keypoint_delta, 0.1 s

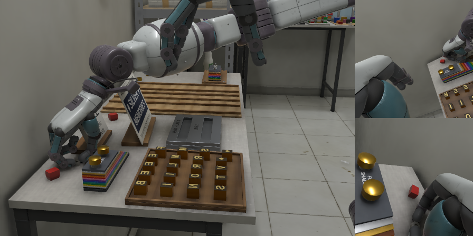R -237 413 839, -1 100 -1, -79 -1 -62, 1, tips 24 41 133, 27 72 135, 9 53 89. L 62 124 644, 0 100 0, 100 0 5, 119, tips 22 14 152, 30 -130 154, 6 -130 154. Base. Camera 415, 0 34 94, 100 0 0

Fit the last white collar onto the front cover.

R500501500496499498503499503t500502499i500497499m500500497 L500500500500500501500500500 B500500500
